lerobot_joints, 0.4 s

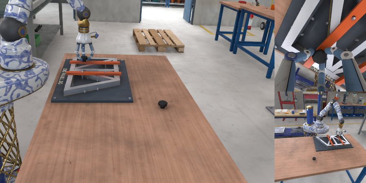R joints -14 29 -25 118 21 37 104, 457 -48 76, 0 1 -100, -63 -77 -1, 36, tips 0 -27 146, 24 8 145, -19 18 145. Torso joints 576. Base. Camera -687 -1162 604, 76 49 -42, 56 -82 6
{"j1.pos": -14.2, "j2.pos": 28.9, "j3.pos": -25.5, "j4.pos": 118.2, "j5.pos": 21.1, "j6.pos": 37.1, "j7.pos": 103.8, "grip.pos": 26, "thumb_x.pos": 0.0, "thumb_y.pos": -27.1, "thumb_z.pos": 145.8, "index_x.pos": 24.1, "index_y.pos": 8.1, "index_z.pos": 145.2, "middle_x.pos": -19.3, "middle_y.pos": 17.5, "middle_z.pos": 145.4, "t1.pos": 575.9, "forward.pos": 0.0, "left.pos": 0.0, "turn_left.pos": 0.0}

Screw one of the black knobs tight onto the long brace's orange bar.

{"j1.pos": -21.0, "j2.pos": 30.6, "j3.pos": -33.8, "j4.pos": 118.5, "j5.pos": 28.0, "j6.pos": 38.4, "j7.pos": 136.9, "grip.pos": 15, "thumb_x.pos": 0.0, "thumb_y.pos": 5.4, "thumb_z.pos": 126.9, "index_x.pos": -16.6, "index_y.pos": -6.6, "index_z.pos": 117.0, "middle_x.pos": 13.5, "middle_y.pos": -11.7, "middle_z.pos": 117.9, "t1.pos": 575.3, "forward.pos": -0.1, "left.pos": -0.1, "turn_left.pos": 0.0}
